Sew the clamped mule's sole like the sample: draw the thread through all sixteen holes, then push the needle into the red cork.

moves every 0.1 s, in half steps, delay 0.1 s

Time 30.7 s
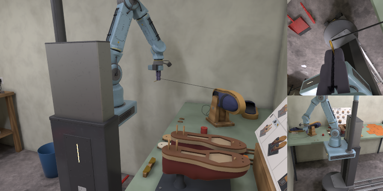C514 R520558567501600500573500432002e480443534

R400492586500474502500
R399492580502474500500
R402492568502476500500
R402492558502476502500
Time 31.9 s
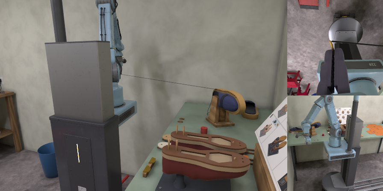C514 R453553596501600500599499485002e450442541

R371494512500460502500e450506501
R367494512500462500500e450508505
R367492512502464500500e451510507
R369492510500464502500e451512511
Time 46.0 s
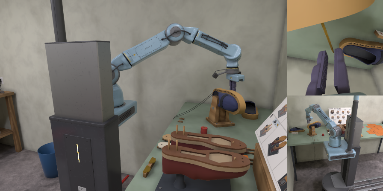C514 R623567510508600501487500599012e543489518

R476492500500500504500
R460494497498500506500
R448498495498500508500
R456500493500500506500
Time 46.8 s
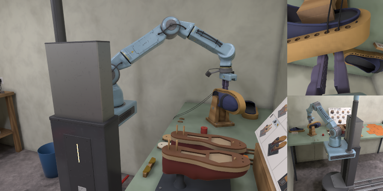C514 R612566509502600500487500599012e537480519

hold
R498500500500500500488
hold
R500500500
hold
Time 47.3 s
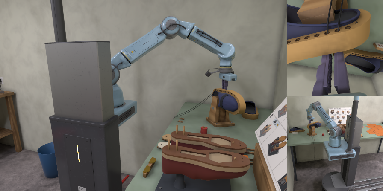C514 R611566509502600500487500599002e537480519

hold
hold
hold
R506500500501500492500
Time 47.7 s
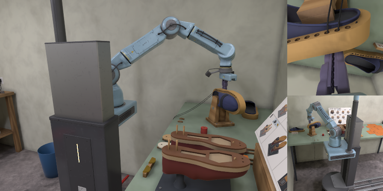C514 R612566509502600500487500599002e537480519

R514498501503500484500
R524496503503500482500
R534496504501502484500
R528494506501518490500
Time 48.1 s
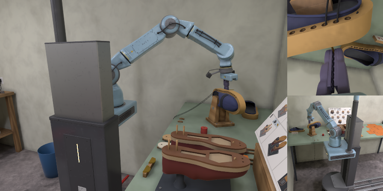C514 R615566509512599502487500599002e536479518

R518490503500538496500
R512482501500556498500
R514480501500570500500
R516478501500584500500
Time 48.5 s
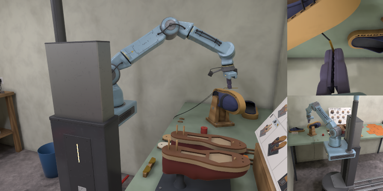C514 R620562510515599496527500596002e537482524

R516478503502592500500
R514480501502592500500
R512486499502592502500
R512492497504596502500
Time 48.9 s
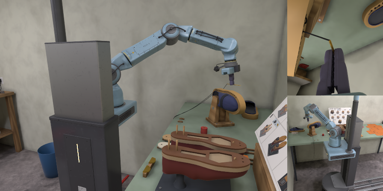C514 R623558510508599488583500556002e540490531

R510498495504596502500
R506502492506594500500
R506504494506594500500
R504504494506594498500
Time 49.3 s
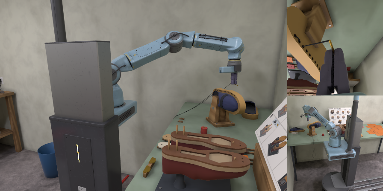C514 R625558509498599488599500488002e546500529

R504506494506594498500
R504506492506594496500
R504508494504592496500
R502512494502592498500
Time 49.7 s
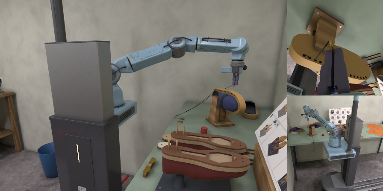C514 R626559507494600495567500426002e549506526

R498516496500586502500
R494524496497572510500
R490526499495556514500
R488522497497534512500
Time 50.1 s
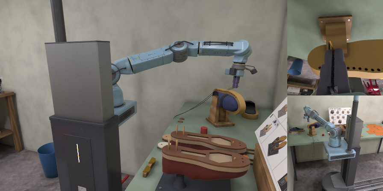C514 R625564507486599497519500402002e551514522

R486510499500512506500
R490502499
hold
R500500498
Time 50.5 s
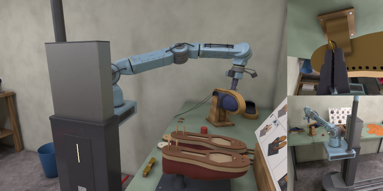C514 R623565507483599498513500401002e551514523

hold
hold
hold
R496500500
R492500498
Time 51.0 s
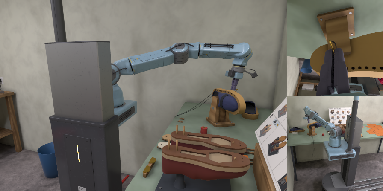C514 R623565506483599498513500401002e551513524

R490498497
R488500499
hold
hold
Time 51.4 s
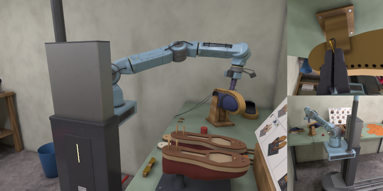C514 R620565506483599498514500401002e550511527

R500500500500502500500
hold
R500498500
R498500498e498502506
